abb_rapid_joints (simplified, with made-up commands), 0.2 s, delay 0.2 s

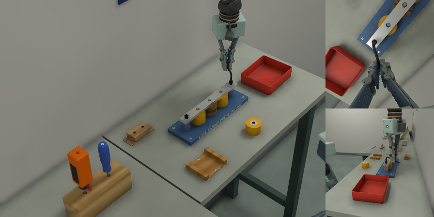R joints -20 37 -3 88 2 55 32, 553 175 111, 0 0 -100, 26 97 0, 4. Torso joints 384. Base. Camera -704 1002 1199, 69 -32 -65, -45 -89 -4
MoveAbsJ [-20.3,37.2,-2.7,88.1,2.3,54.6,31.8], v10, fine, tool0;
g_MoveTo 4.0;
Set_torso [384.4];
Set_base [0.0,0.0,0.0];

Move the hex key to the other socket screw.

MoveAbsJ [-23.2,32.7,-3.3,95.0,-1.6,46.2,30.7], v150, fine, tool0;
g_MoveTo 0.0;
Set_base [0.0,0.1,0.0];
